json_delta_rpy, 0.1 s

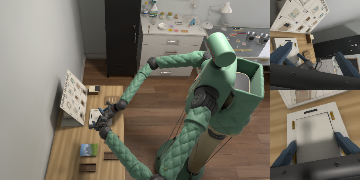R 795 216 37, 65 27 -71, 37 -93 -1, 99. L 770 375 254, 68 -67 -29, -20 -55 81, 110. Camera 264 1205 1609, 18 -65 -74, -94 -34 7

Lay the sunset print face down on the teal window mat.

{"right": {"position": {"x": 0.0, "y": 0.1, "z": 0.0}, "grip": 1.00}, "left": {"position": {"x": 0.0, "y": 0.1, "z": 0.0}}}
